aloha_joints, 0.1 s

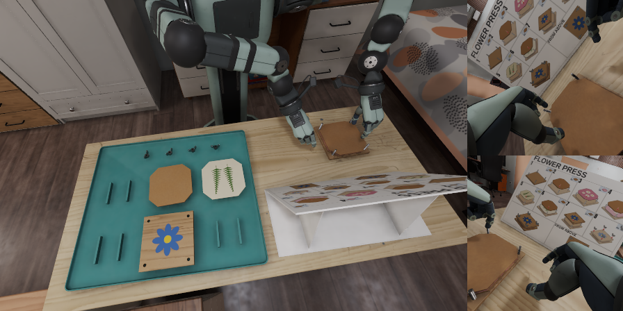R joints 103 -3 69 99 53 33 22, 475 147 68, 3 47 -88, 100 -7 0, 30, tips 12 10 104, 12 68 105, 5 37 62, -9 34 55. L joints 129 63 40 120 45 22 -48, 488 309 71, 1 7 -100, -100 7 -1, 30, tips 13 -10 105, 12 -69 106, 5 -36 62, -9 -34 55. Torso joints 658. Base. Camera 806 -166 619, -51 9 -85, 24 97 -4
[2.256, 1.101, 0.691, 2.093, 0.791, 0.380, -0.838, 0.37, 0.013, -0.010, 0.105, 0.012, -0.069, 0.106, 0.005, -0.036, 0.062, -0.009, -0.034, 0.055, 1.804, -0.051, 1.212, 1.722, 0.921, 0.579, 0.384, 0.37, 0.012, 0.010, 0.104, 0.012, 0.068, 0.105, 0.005, 0.037, 0.062, -0.009, 0.034, 0.055, 0.658, 0.000, 0.000, 0.000]

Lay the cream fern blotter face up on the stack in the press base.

[2.188, 0.961, 0.747, 2.111, 0.768, 0.399, -0.661, 0.37, 0.013, -0.010, 0.105, 0.012, -0.069, 0.106, 0.005, -0.036, 0.062, -0.009, -0.034, 0.055, 1.829, 0.105, 1.173, 1.861, 0.885, 0.601, 0.336, 0.37, 0.012, 0.010, 0.104, 0.013, 0.068, 0.105, 0.005, 0.037, 0.062, -0.009, 0.034, 0.055, 0.658, 0.000, 0.000, 0.000]
